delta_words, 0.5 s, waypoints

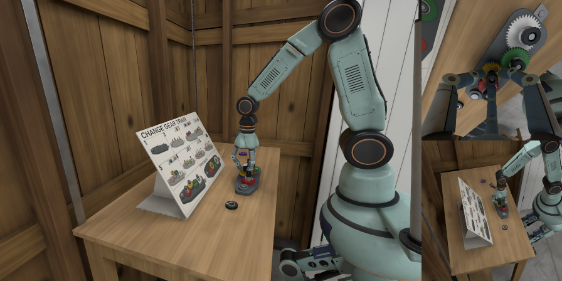R 138 341 744, 0 100 0, 97 0 -24, 30, tips 0 -23 146, 20 12 146, -19 11 146. Base. Camera 404, -1 29 96, 100 2 0

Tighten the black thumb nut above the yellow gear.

R ccw 44 close 1t500501500i499500500m500500500 B500500500
